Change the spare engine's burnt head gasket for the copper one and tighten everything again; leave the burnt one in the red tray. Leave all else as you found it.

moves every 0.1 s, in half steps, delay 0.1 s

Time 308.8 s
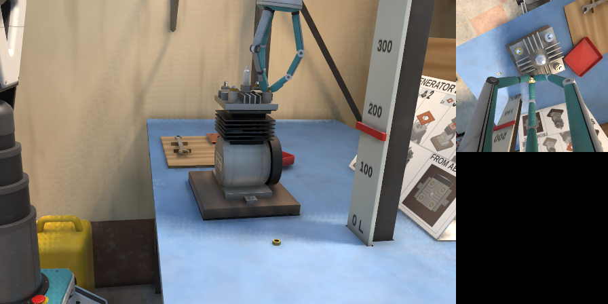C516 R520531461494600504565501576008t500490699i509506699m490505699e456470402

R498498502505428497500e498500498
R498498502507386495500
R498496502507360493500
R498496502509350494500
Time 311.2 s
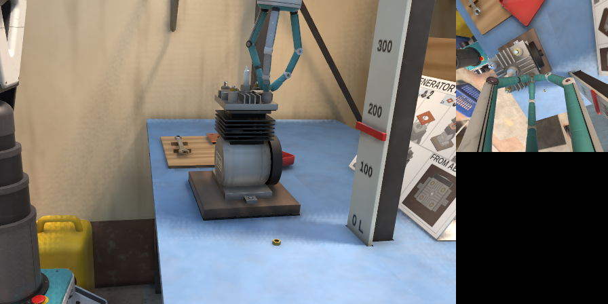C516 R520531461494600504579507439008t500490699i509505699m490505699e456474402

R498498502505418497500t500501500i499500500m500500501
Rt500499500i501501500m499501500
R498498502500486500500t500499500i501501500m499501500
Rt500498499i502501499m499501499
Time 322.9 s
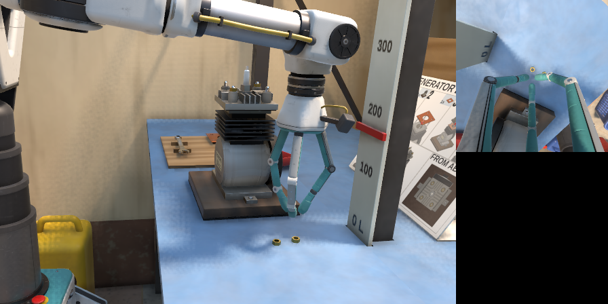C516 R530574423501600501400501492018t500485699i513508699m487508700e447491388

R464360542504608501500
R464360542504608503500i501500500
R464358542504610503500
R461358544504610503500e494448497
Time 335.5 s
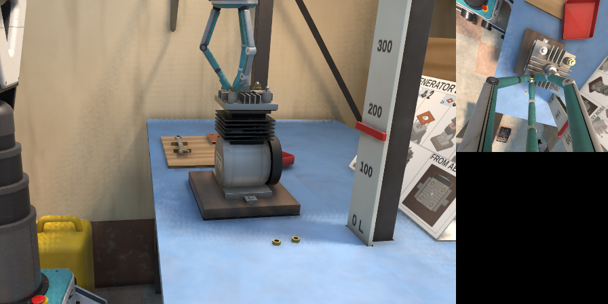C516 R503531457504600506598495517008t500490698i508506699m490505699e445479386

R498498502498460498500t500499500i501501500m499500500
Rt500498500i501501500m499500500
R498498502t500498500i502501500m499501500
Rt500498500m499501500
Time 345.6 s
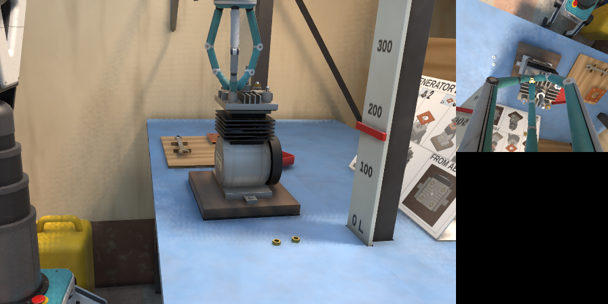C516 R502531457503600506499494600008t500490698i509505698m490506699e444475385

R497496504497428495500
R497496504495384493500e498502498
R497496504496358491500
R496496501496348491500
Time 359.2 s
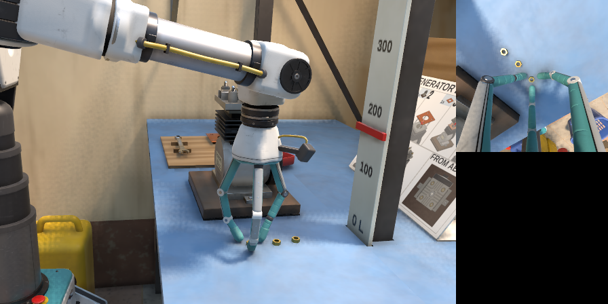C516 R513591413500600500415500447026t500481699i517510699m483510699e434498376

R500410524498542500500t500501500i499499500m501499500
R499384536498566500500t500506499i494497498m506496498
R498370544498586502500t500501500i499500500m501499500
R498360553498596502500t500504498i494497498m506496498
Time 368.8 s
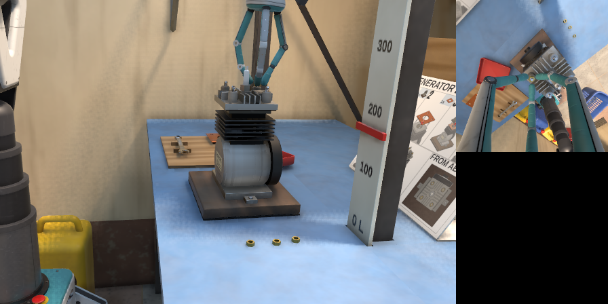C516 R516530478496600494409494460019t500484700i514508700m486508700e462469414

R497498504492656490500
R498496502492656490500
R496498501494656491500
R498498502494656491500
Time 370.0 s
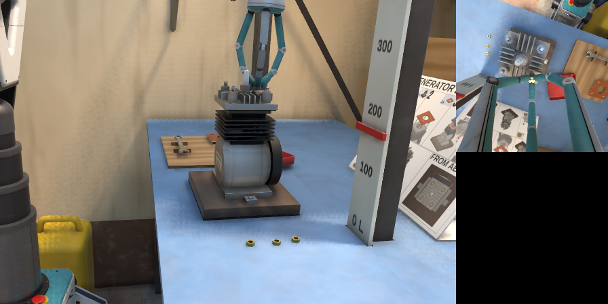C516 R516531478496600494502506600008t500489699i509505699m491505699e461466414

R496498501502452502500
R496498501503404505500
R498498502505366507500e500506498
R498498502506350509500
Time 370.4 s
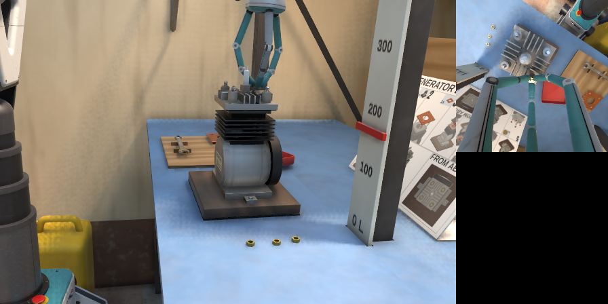C516 R516532478496600494472504596008t500490698i508506699m490505699e461467414

R498498502506346509500
R497496504506344509500
R497498504506346509500
R497498504506344509500
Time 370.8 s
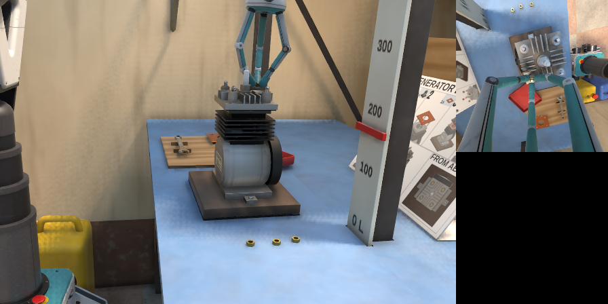C516 R516531478496600494409498542008t500489698i509505699m490505699e462468414

R497498504506344509500e500504500
R495496503507344507500i487491495m515493494
R495496503507344507500
R496498501506344509500
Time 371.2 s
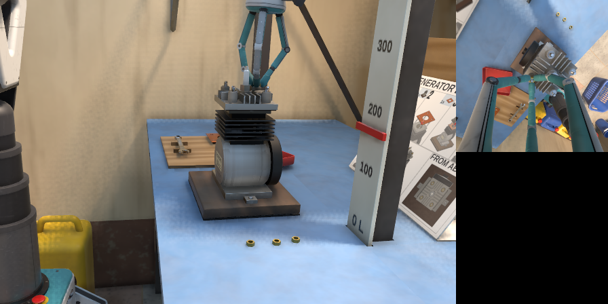C516 R516531478496600494410494457008t500490698i509505699m491505699e462468414

R496498501506346509500
R498498502506346509500
R498498502506346509500i485492494m513492494
R498498502506344509500
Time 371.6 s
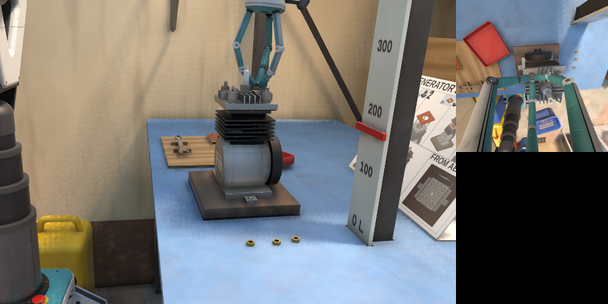C516 R516531478496600494474493404008t500490698i510505699m492506699e462470414

R498498502506344509500
R496498501506344509500e498500498
R496498501506344509500
R496496501506344509500
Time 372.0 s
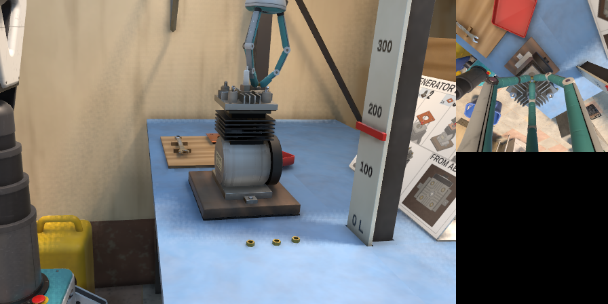C516 R516531478496600494558498418008t500490698i509505699m491505699e462471415

R498498502506344509500
R498498502506346509500
R498498502506346509500
R496498501506352509500t500507498i489494496m510493496
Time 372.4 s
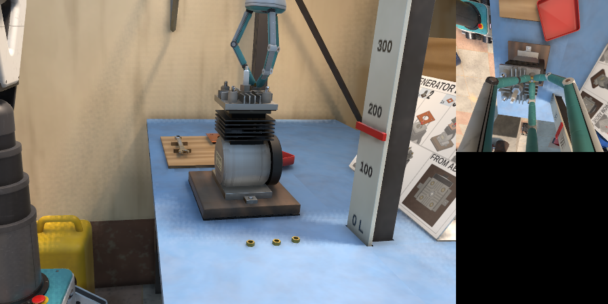C516 R516531478496600494600504492008t500490698i509505699m491505699e462471414

R496498501505392507500t500502500i496498499m504498499
Rt500499500i501500500m500501500
R498498502500476500500t500499500i502500500m500501500
R498498502t500498500i502500500m499501500
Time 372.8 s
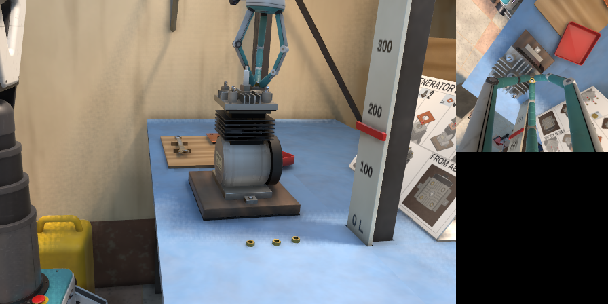C516 R516531478495600494588507546011t500489699i510507699m489506700e462472414

Rt500498500
R498496502500500500500i501500500
Rt500500499
R498496502500508500500t500501500
R497494504498548498500m499501500
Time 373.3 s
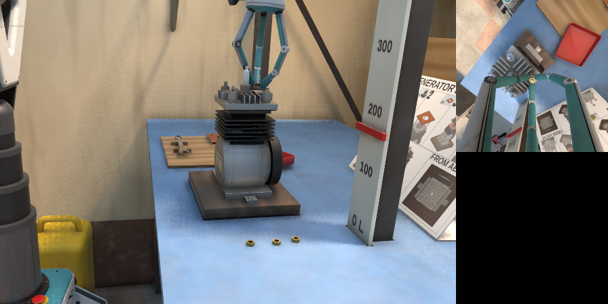C516 R516531478496600494587506548014t500487698i512507699m488507700e462472414

R497490504495596495500t500499501i501501500
R497490504493632493500t500498501m498501500
R498492502494648491500t500497501i501501500e500494500
R498496502494652489500e498490498
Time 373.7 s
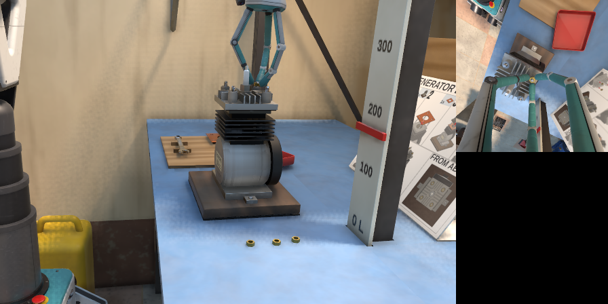C516 R516530478495600494599505509016t500486699i513507699m487508700e462471415

R498498502494654489500i501500500
R498498502494654491500
R498498502494656491500
R498498502494656491500
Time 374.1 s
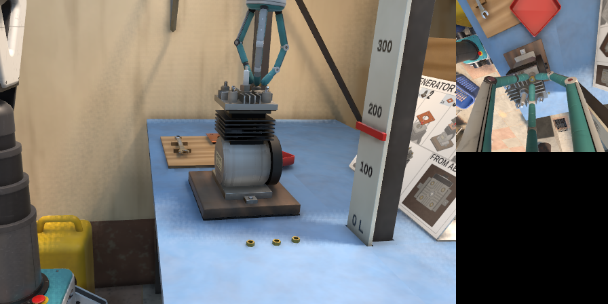C516 R516530478496600494572499431019t500484700i514508699m486508700e462470415

R498498502494656491500
R496496501494654491500
R496496501494654491500
R498498502494656491500
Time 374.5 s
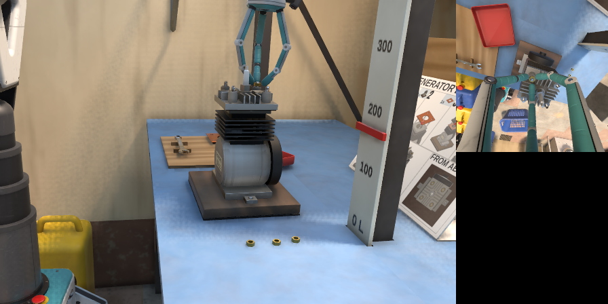C516 R516530478496600494493494400018t500484700i514508699m487508700e462469415

R498498502494656491500e498494498
R498498502492656490500
R498498502492656490500
R497498504494656491500
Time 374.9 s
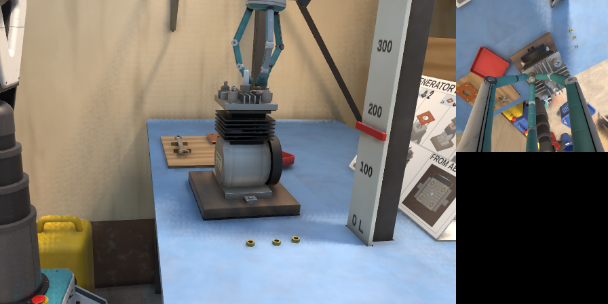C516 R516530478496600494419493441018t500484700i514508699m487508700e462468414

R497496504494656491500
R498496502494654491500
R498496502494654491500e500490502
R498498502494654491500
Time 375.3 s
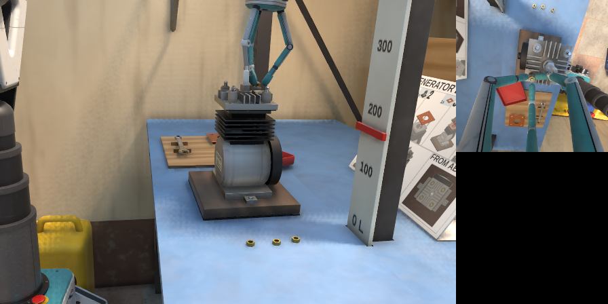C516 R516530478496600494403497524018t500484700i514507699m487508700e462468414

R498498502494656491500t500503500i498499500m503498500
R496504501494656491500t500505500i496498500m504497500
R498506502494648491500t500505500m505497500
R496506501495608495500t500501500i500501500m501500500
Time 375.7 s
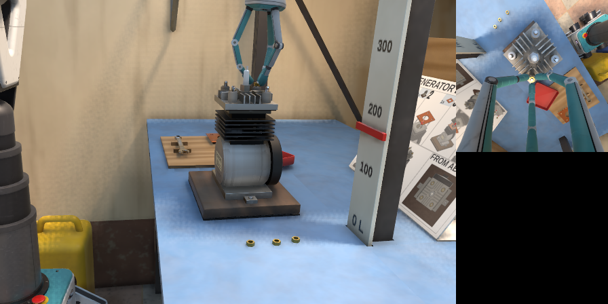C516 R516530478496600494456503590013t500487700i512507699m489506700e461466414

Rt500505498i495497498m507496497
Rt500509496i489494495m513493494
Rt500510496i488493495m514492494
Rt500507498i491495497m511494496
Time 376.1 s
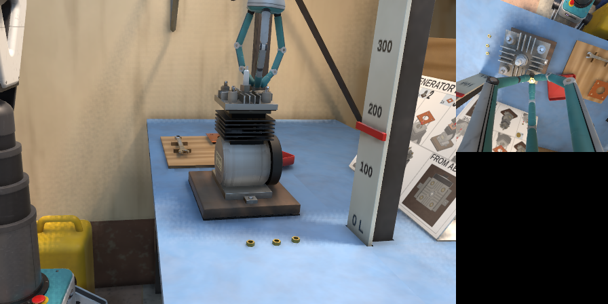C516 R516531478495600494501506600010t500489699i510506699m490506699e461466414

Rt500507498
R498496502502474500500m511493496
R498496502504428503500t500508497m512493495
R498496502505386505500i491495496
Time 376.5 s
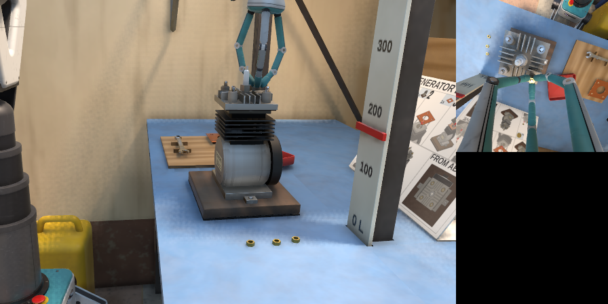C516 R516531478495600494499506600009t500489699i509505699m490505699e461466414

R498496502505360507500
R497496504504350509500t500509497i489494496m513493495
R497496504504346509500t500510496i488493495m515492494e502506502
R497496504506344509500t500511496
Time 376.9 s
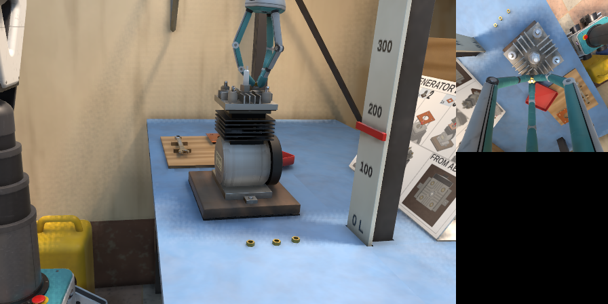C516 R516531478496600494436502576009t500489699i509506699m490505699e461467414

R496496501506344509500i487492494
R496496501506344509500m514491494
R496496501506344509500
R496496501506344509500
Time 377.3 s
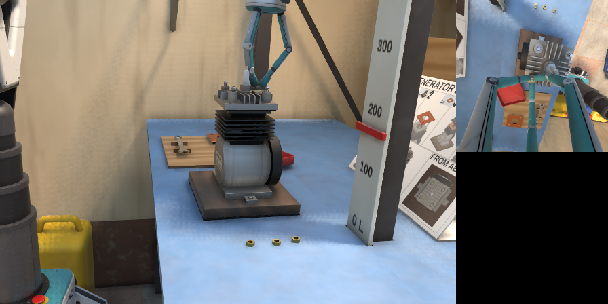C516 R516531478496600494400496500008t500490698i509505698m491506699e462468414

R496496501506344509500e502506500
R496496501506346509500
R496496501506346509500
R496496501506344509500
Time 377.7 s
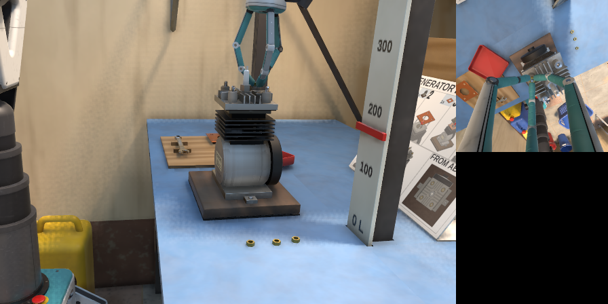C516 R516531478496600494436493423008t500489699i509505698m491505699e462469414

R496496501506344509500
R498496502506344509500e500504500
R498496502506344509500t500510497i486494495
R498496502506344509500
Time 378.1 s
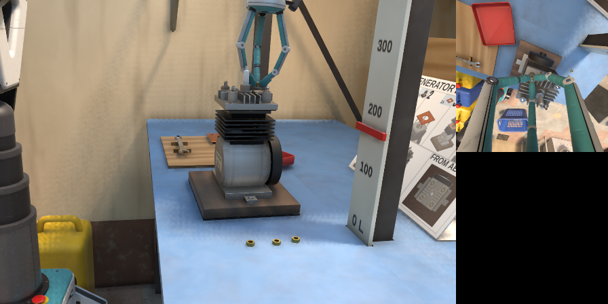C516 R516531478496600494518495402008t500490698i510505698m491505699e462470414

R496496501506346509500
R498496502506346509500
R498496502506346509500
R498496502506344509500
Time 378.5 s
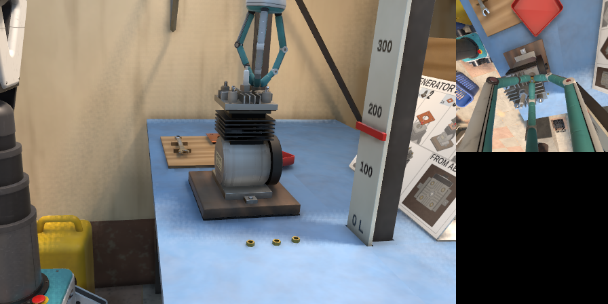C516 R516531478496600494587501450008t500490699i509506699m491505699e462471414

R498496502506344509500e500502500
R496498501505370507500t500505498i493496497m507496497
R496496501503416505500t500501500i500500501m500501500
Rt500499500i501501500m499501500
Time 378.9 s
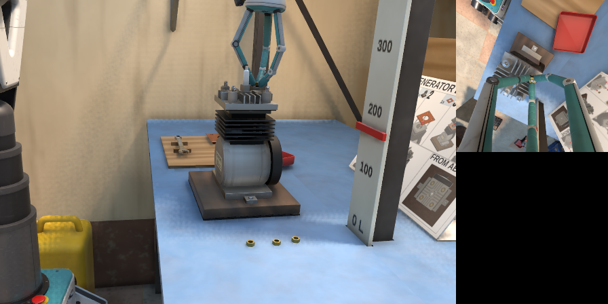C516 R516531478496600494595506532009t500489699i509506699m490505699e462471414

R498498502t500498500i501501500m499501500
Rt500498500i502500500m499500500
Rt500498500i502500500
Rm499500500
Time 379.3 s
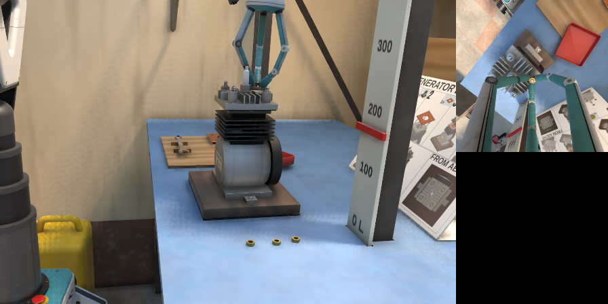C516 R516531478496600494587506548014t500487699i511507699m488506699e462471414

Rm499501500
R498494502498526498500t500499500m499501500
R498492502497572495500t500498500i501500500m499501500
R498490502495616493500
R497492504494642491500
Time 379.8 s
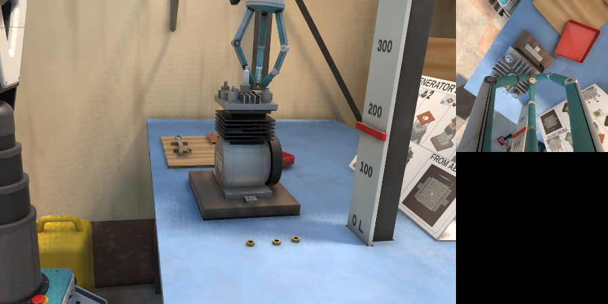C516 R516531478496600494593506536017t500485699i512507699m487507700e462471414

R497494504494650491500
R497496504494654491500e498492500
R498496502494654491500
R498496502494656491500i501500500
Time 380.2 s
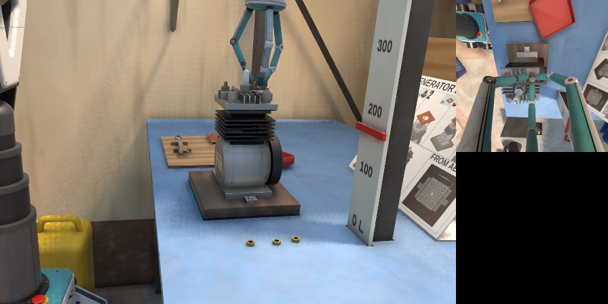C516 R516530478496600494590501457018t500484699i513508699m487507700e462470415

R498496502494656491500
R498498502494656491500
R498498502494656491500
R496498501494654489500
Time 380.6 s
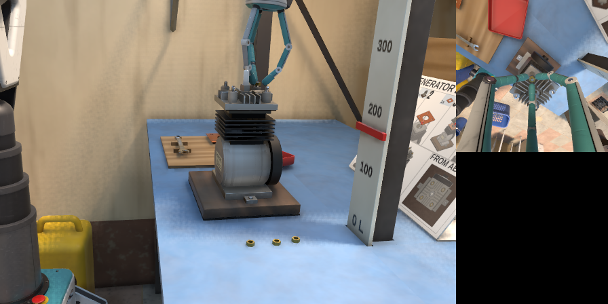C516 R516530478495600494525495403018t500484699i514508699m487508700e462469415

R498498502494654491500
R498498502492654490500
R498498502494656491500e502494502
R497498504492656490500
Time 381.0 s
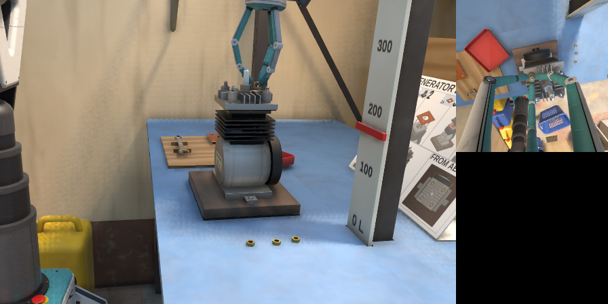C516 R516530478496600494443493418018t500484699i514508699m487508700e462469414

R498496502494656491500
R498496502494656491500
R498496502494656491500
R496498501494656491500e500494500
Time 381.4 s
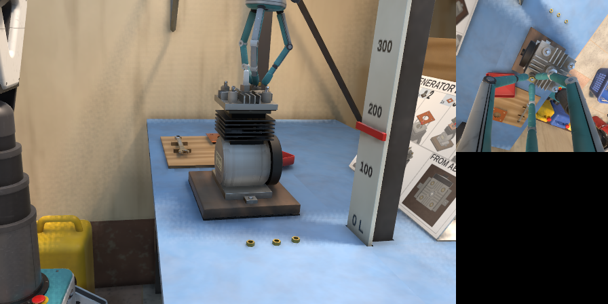C516 R516530478496600494400495492018t500484699i514508699m487508700e462468414

R496498501494654491500
R498498502494654491500
R498498502494656491500t500504500i496499500m504498500
R498504502494656491500
